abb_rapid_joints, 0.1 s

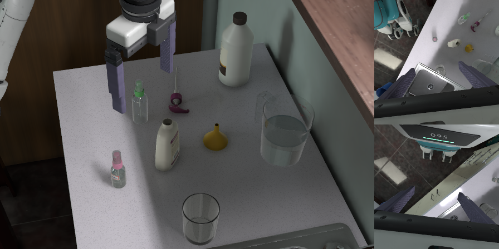R joints 149 8 -100 83 -32 97 -106, 304 16 1233, 0 0 -100, 0 100 0, 128. L joints -1 142 16 74 140 -111 3, 351 428 1280, 0 0 -100, 0 100 0, 128. Torso joints 346. Camera 903 -213 2063, -40 56 -72, 80 60 2
T_ROB_R: MoveAbsJ [149.4,7.9,-100.1,83.1,-31.8,97.4,-106.4], vmax, fine, tool0;
T_ROB_R: g_MoveTo 128.0;
T_ROB_L: MoveAbsJ [-1.4,142.1,15.9,74.2,140.3,-110.7,2.5], vmax, fine, tool0;
T_ROB_L: g_MoveTo 128.0;
Set_torso [346.2];

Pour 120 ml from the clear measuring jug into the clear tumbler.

! wait
